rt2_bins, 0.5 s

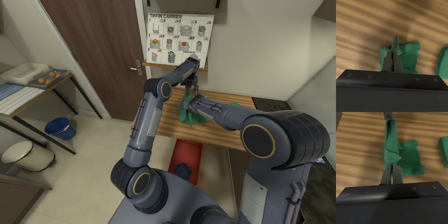R 554 159 200, 60 30 -74, 47 -88 2, 4. L 706 240 198, 22 10 -97, 47 -88 1, 3. Base. Head 29 49. Camera 43 38 720, 58 32 -75, 48 -88 0

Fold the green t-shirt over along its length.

0 114 155 135 116 122 129 240 113 155 135 117 122 129 242 128 128 128 128 128
